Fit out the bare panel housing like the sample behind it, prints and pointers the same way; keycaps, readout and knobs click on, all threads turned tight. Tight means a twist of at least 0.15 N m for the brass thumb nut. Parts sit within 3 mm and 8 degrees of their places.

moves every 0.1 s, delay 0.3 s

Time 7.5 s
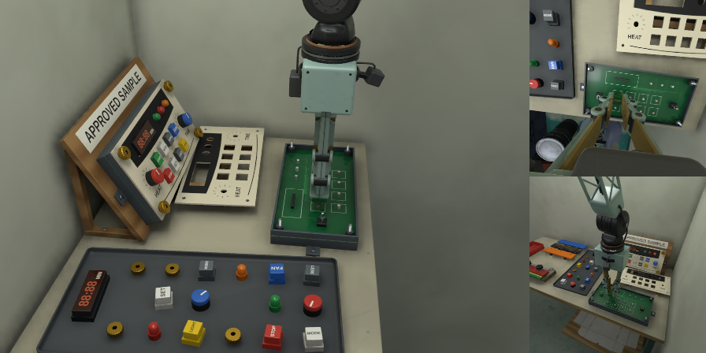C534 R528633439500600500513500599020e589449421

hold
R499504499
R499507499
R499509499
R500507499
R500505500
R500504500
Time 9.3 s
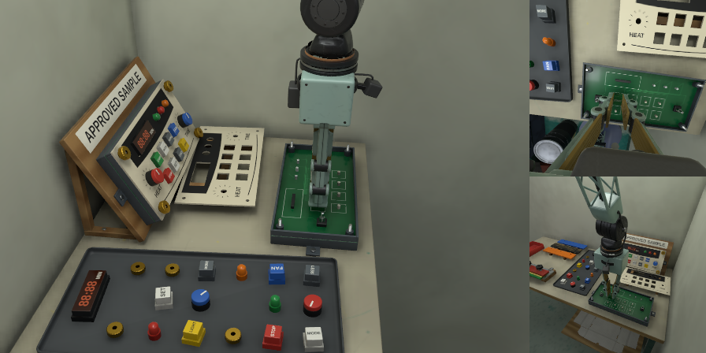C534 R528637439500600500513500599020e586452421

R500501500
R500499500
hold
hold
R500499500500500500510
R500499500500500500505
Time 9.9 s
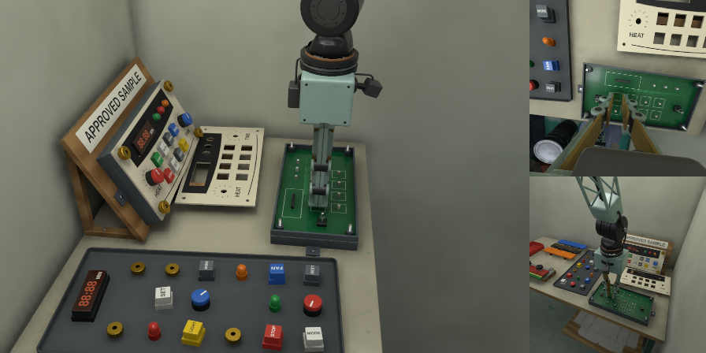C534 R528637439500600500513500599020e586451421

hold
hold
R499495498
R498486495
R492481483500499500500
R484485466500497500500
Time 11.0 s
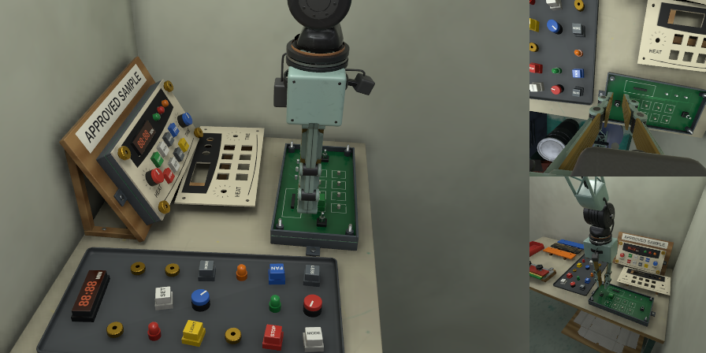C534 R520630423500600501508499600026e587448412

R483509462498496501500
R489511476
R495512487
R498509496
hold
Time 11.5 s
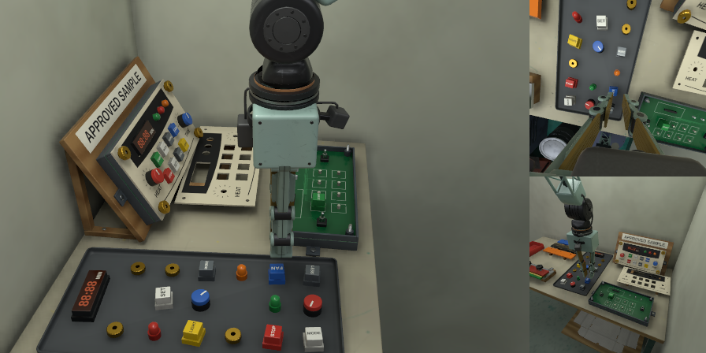C534 R508632399501600502500498600026e580453395

hold
hold
hold
R500507500500499500508
R501514500
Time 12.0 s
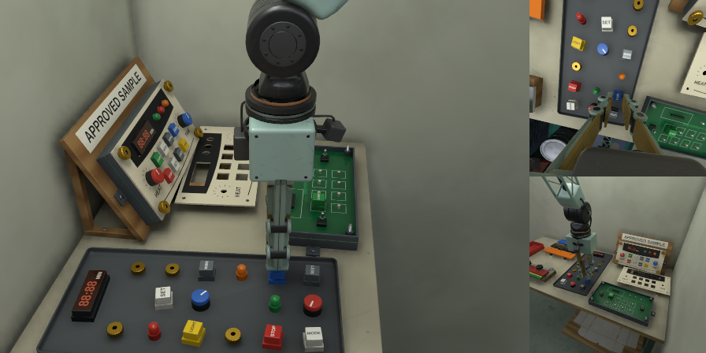C534 R507635397500600500500500600026e577455394

R500516499
R501512500
R500507500
R500504500
hold
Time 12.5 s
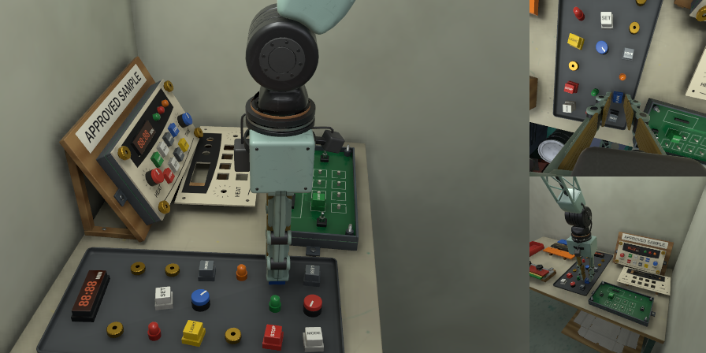C534 R507640397500600500499500600034e575458394

hold
hold
hold
R500500500500500500477
hold
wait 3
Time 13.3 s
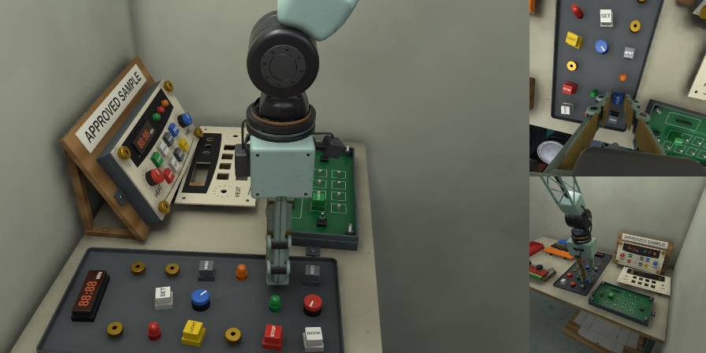C534 R507641397500600500499500600034e574459394

hold
R500498500
R500490500
R501480501500502500500
R502470506500511500500
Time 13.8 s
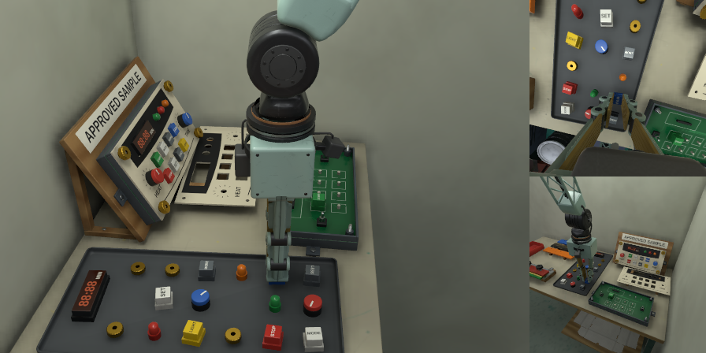C534 R507641397500600500499500600020e574459394

R504466514500521500500
R510474530500528499500
R514488543499531499500
R516498551499533499500
R517500552500533499500
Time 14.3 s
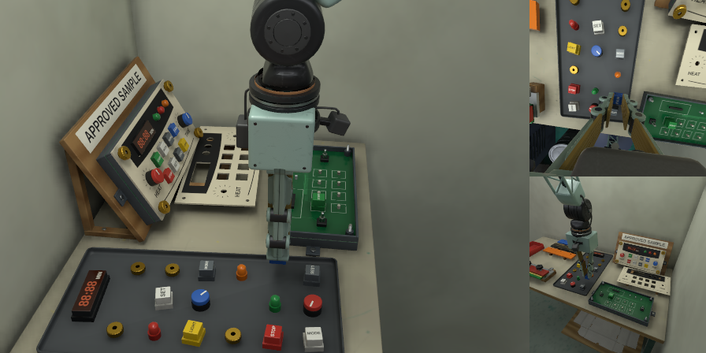C534 R508630399499600500515500599020e581452396

R517500552502533499500
R516501552502533499500
R516500551502532499500
R516500552501532499500
R516500551501532499500
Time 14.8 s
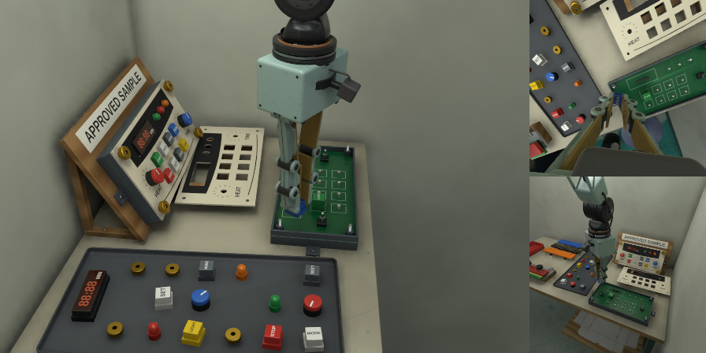C534 R517626424499600498568502573020e588448411

R516500551502532499500
R515501547502530499500
R514504543502528500500
R511510534502522500500
R508514524502515499500
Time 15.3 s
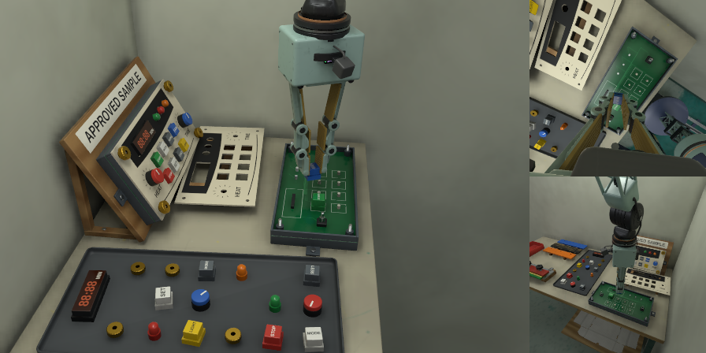C534 R526626451500600498598501522020e593448427

R503514513502507499500
R501512505
R500506500501500500500
hold
hold
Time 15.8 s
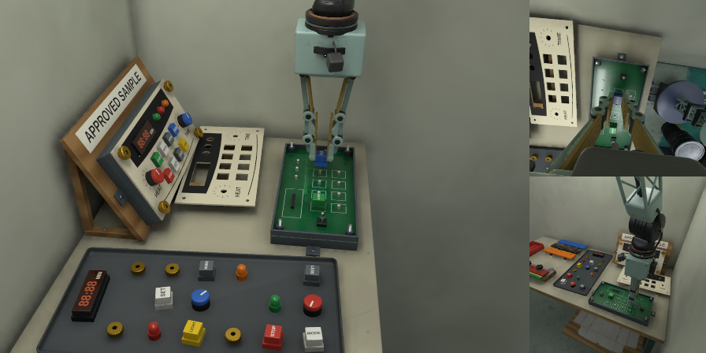C534 R531631467500600499599500487020e593451438

hold
hold
R500504501
R500508501
R500510501
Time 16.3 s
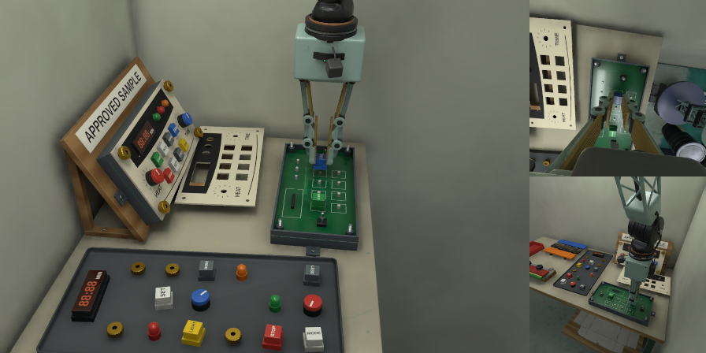C534 R531633467500600500599500487020e592452438

R500509500
R500510500
R500513500
R500511500
R500514501
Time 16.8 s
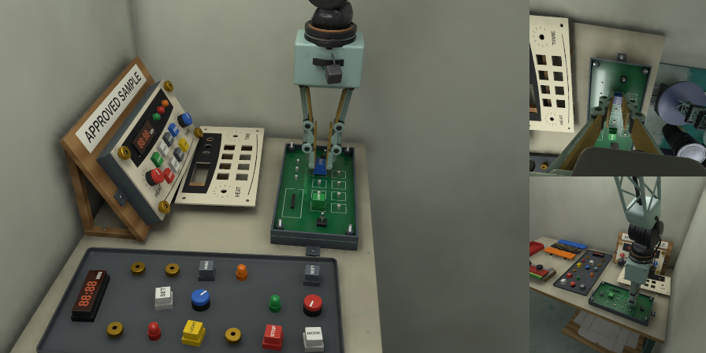C534 R531637467500600500599500487020e591453439

hold
R500513501
R500509501
R500504501
R500501501
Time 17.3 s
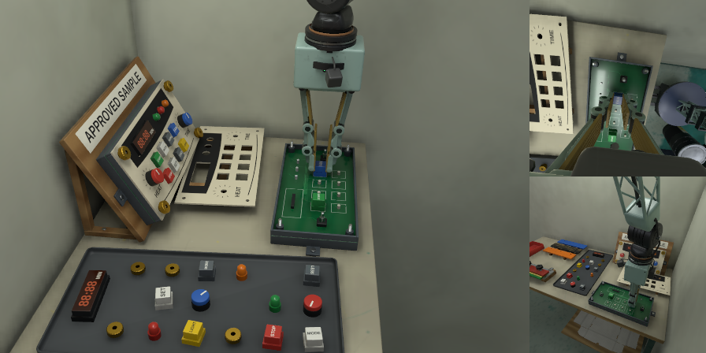C534 R531637467500600500599500487020e590454439

R500499501
hold
hold
R500499501500500500510
R500499501500500500505
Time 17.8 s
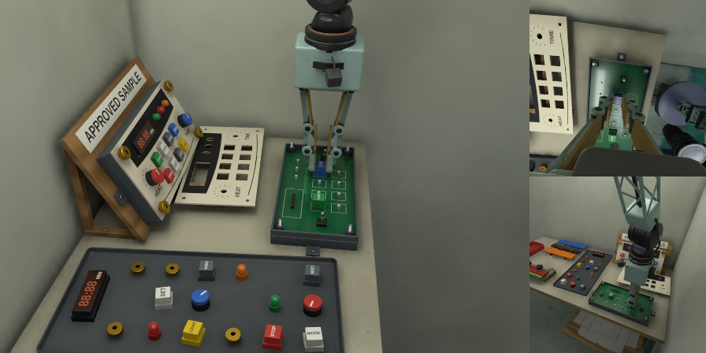C534 R531637467500600500599500487020e590454439

hold
hold
R500495498
R499487496
R496482485
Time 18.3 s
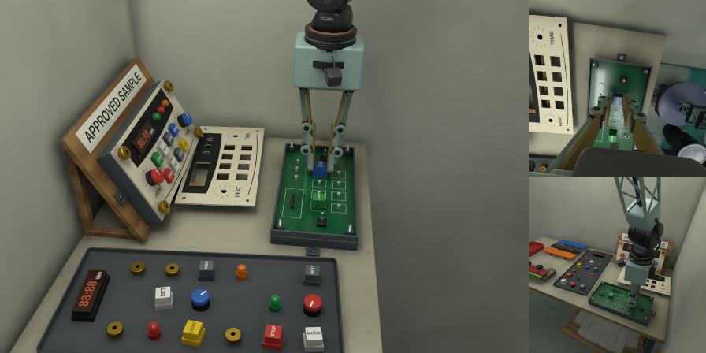C534 R532637468500600500599500486026e590454439

R492484469
R489490454
R487495446500501500500
R486499442500501500500
R486500441
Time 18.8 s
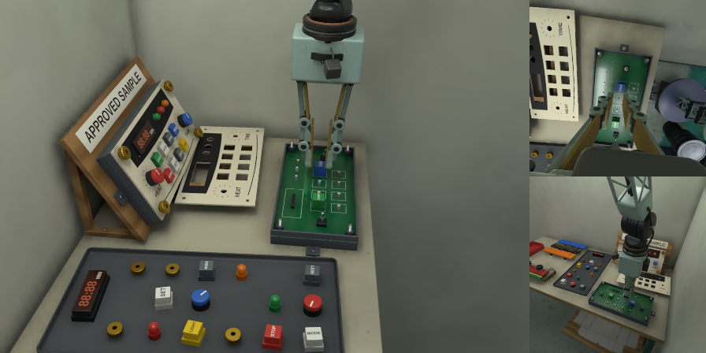C534 R529630458500600500599500486026e592450434

R485500441499501500500
R485500441
R485501441
R486501441
R486500441498501500500
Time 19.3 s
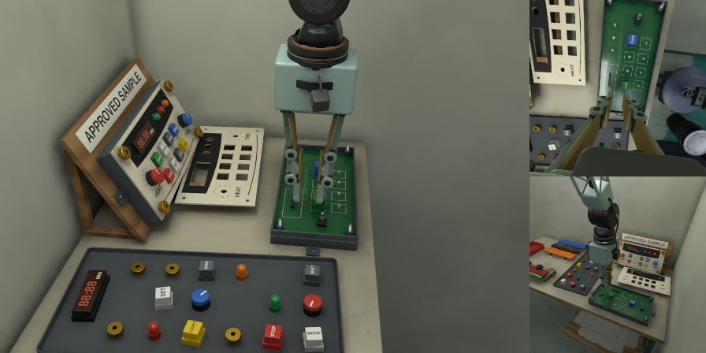C534 R521630428500600502599500484026e588448414

R486500441
R485500441
R485501441498501501500
R486501443
R487501448
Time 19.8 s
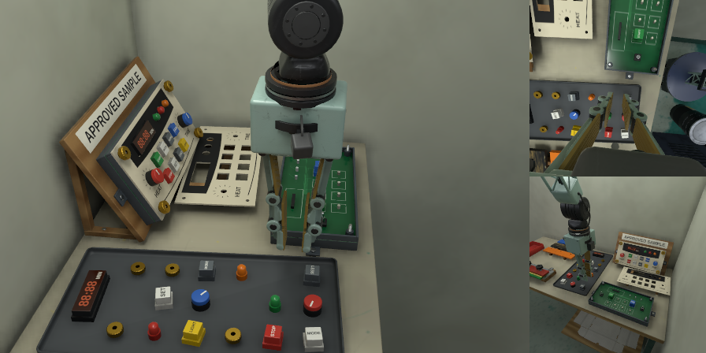C534 R513630397501600502599500483026e583450395

R489504456
R492509466
R495512478
R497511489
R498507497498501501500
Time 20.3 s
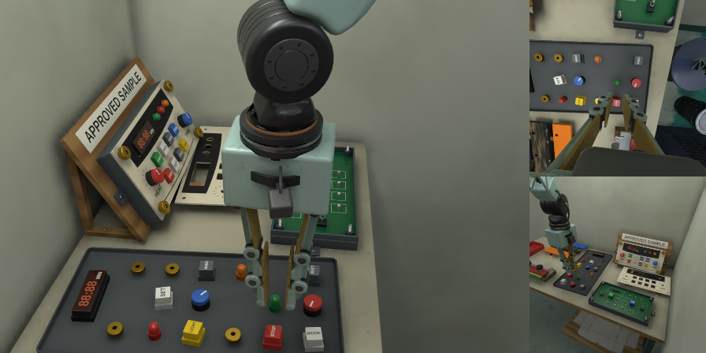C534 R506631370500600502598500483026e580454378

hold
R500501500
hold
hold
R501507501500500500508
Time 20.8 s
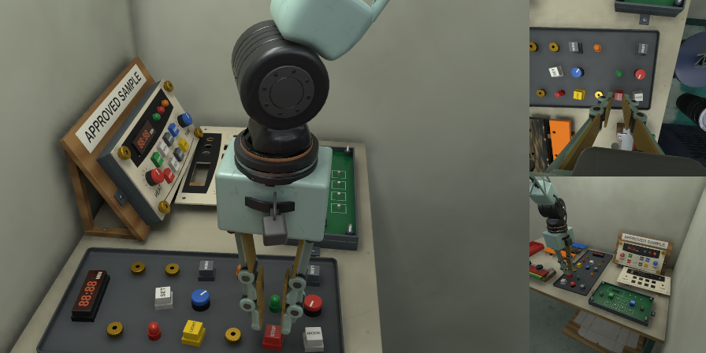C534 R505635366500600501598500482026e577457375

R501513501
R500515500
R500511500
R500507500
R500504500
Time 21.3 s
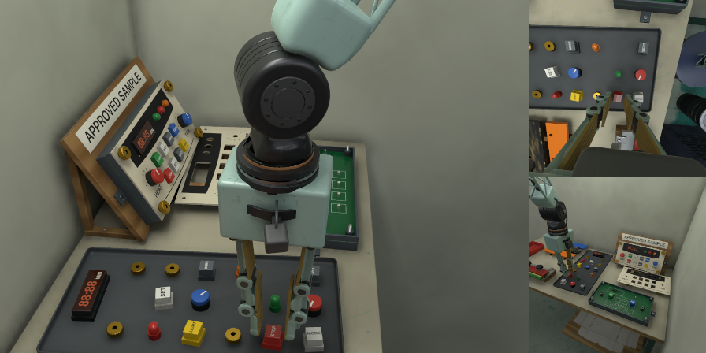C534 R505638366500600500598500482034e575458375

hold
hold
R500500500500500500477
hold
hold
hold
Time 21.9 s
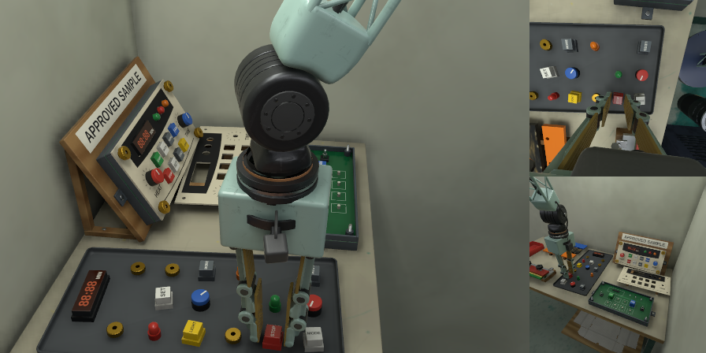C534 R505641366500600500598501482034e573460375

hold
hold
R500499500
R500490500
R501479502
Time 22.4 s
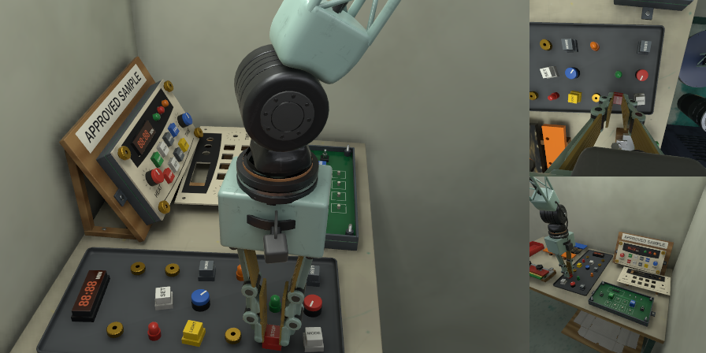C534 R505641366500600500598500482020e573460375

R505467510
R509464522500499499500
R517475539
R522490552499499499500
R524499560500499499500
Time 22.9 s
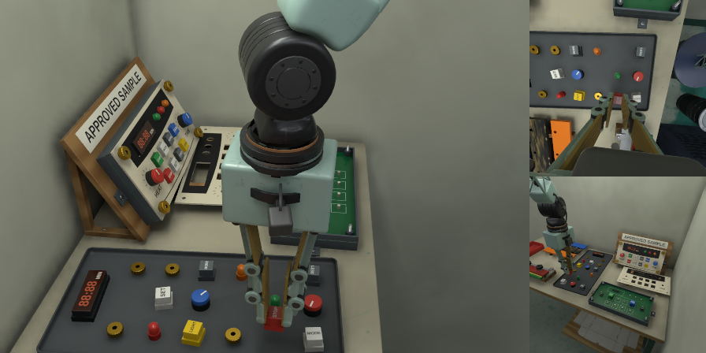C534 R506631368499600501598501482020e579455376

R525500561501499499500
R525500559502499499500
R526501559502499499500
R526500560
R525500560502499499500
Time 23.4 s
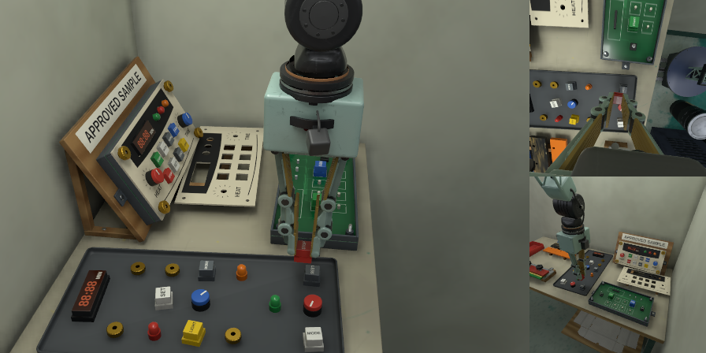C534 R519626396499600498599501484020e588446393

R524501557
R522503552502499498500
R518509541
R512515529
R506516516
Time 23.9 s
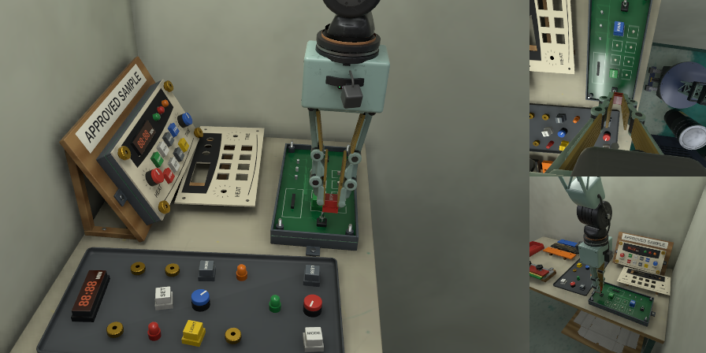C534 R532626427499600498599501486020e595443412

R503513506
R501507501
hold
hold
hold
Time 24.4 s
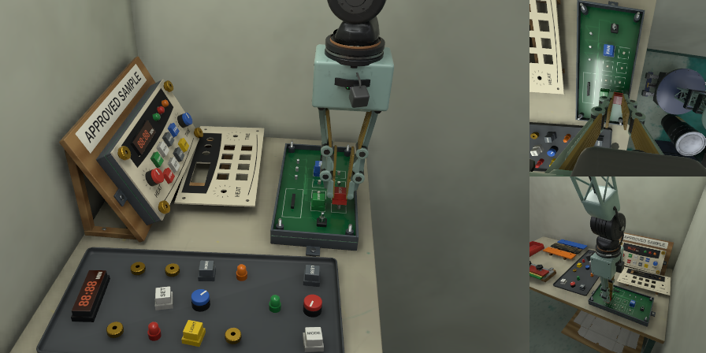C534 R537633438500600499599500486020e593446421

R500504500
R500507500
R500509500
R500508500
R500509500
R500511500
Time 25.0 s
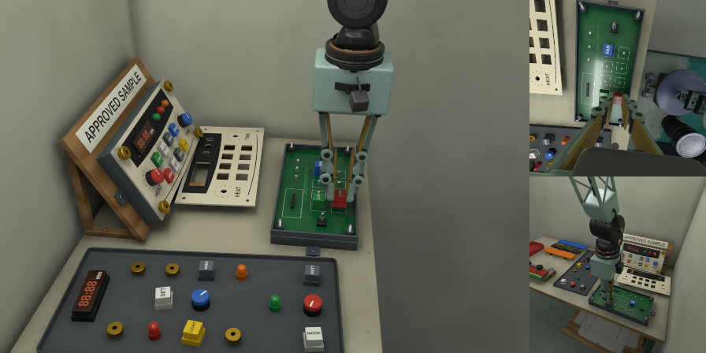C534 R537634438500600500599500486020e592447421

R500511500
R499513500
R500514500
R500513500
R500509500
